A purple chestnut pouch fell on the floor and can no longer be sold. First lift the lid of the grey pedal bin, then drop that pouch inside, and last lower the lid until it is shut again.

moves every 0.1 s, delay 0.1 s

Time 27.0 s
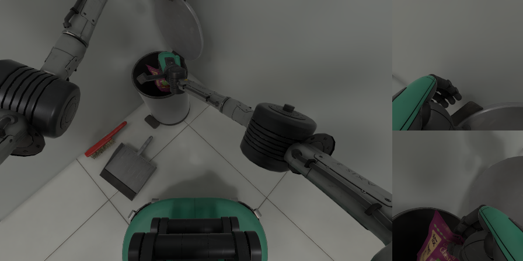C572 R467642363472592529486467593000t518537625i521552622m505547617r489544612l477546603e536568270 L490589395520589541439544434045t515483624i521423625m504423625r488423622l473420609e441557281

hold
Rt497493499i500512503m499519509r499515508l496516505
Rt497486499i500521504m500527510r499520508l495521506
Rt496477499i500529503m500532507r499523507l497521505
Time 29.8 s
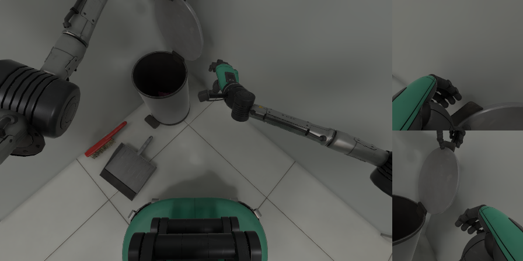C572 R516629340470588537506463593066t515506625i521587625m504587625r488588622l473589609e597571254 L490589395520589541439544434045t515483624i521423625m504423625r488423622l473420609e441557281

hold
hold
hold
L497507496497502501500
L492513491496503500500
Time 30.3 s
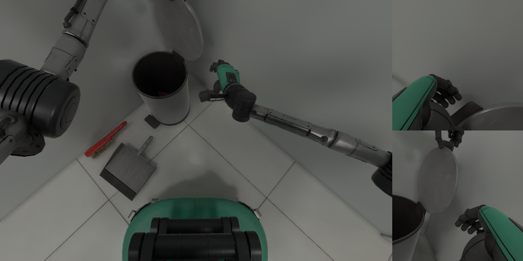C572 R516629340470588537507464593066t515506625i521587625m504587625r488588622l473589609e597571254 L490589395520589540439544434045t515483624i521423625m504423625r488423622l473420609e441557281

L486511486502503497500
L482505479510501493500e470534473
L473503469513500492500
L466504460513499493500
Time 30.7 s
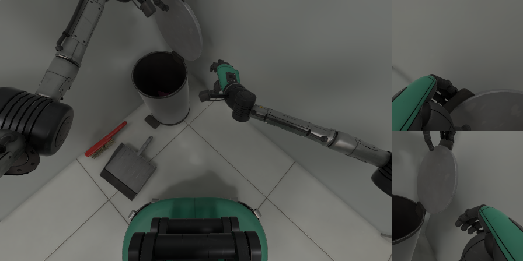C572 R516629340470588537507464593066t515506625i521587625m504587625r488588622l473589609e597571254 L483593388526585545440551439045t515483624i521423625m504423625r488422622l473420609e434564275

L463508456513499494500
L464511455513498494500
L465516457511498494500
L466521459510497495500
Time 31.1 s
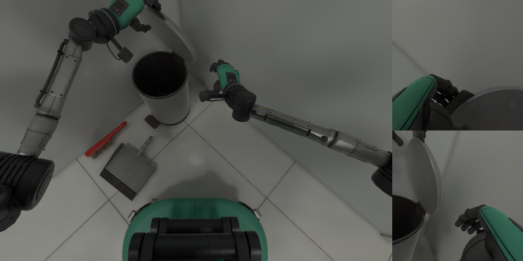C572 R516629340470588537507464593066t515506625i521587625m504587625r488588622l473589609e597571254 L468596370532573561447567448045t515483624i521423625m504423625r488422622l473420609e419580252

L467527462509496495500
L469533464509495495500
L472540469508495495500
L475545473506494496500
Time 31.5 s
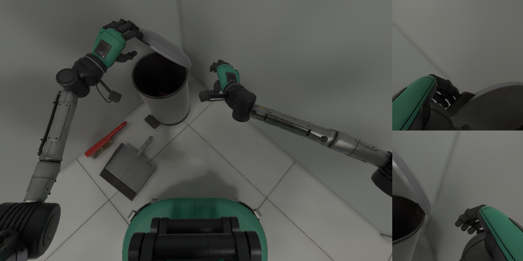C572 R516629340470588537507464593066t515506625i521587625m504587625r488588622l473589609e597571254 L454608355532562572455577454045t515483624i521423625m504423625r488422622l473420609e421589230

L479549478505493495500e526509484
L481552482504493495500e522506494
L485551487502493495500e522504504
L490548491501493495500e520502511
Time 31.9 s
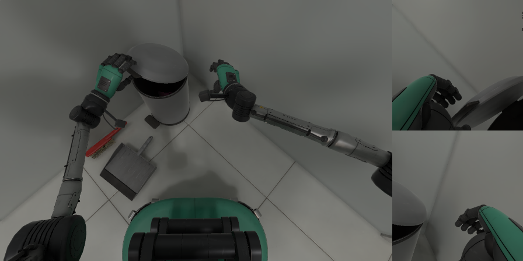C572 R516629340470588537507464593066t515506625i521587625m504587625r488588622l473589609e597571254 L445629346529555578465582455045t515483624i521423625m504423625r488423622l473420609e433593223

L494540495500494496500
L496532497499496497500
L497523499499497497500
L498516499499498498500
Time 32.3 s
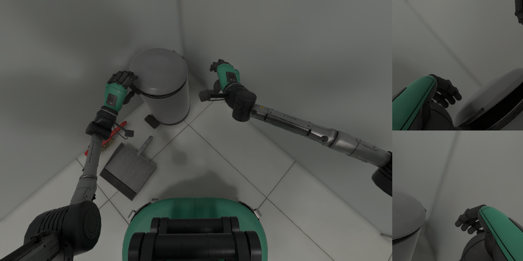C572 R516629340470588537507464593066t515506625i521587625m504587625r488588622l473589609e598571254 L443644344527553580473584453046t515484624i521423625m504423625r488423622l473420609e439594229

L499509500500499499500
L500505500t500499500
L499503500501499499500
L499503499
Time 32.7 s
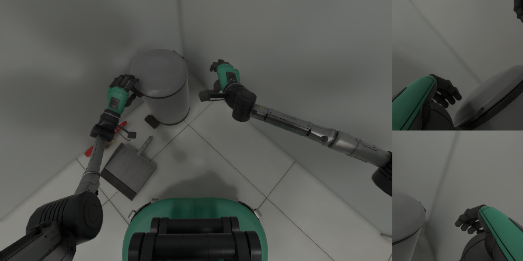C572 R516629340470588537507463593066t515506625i521587625m504587625r488588622l473589609e597571254 L443648344527552581475585453046t515484625i521423625m504423625r488423622l473420609e439593233

L500502500501500499500
L500502500
L500503500501500499500
L500504499501500499500
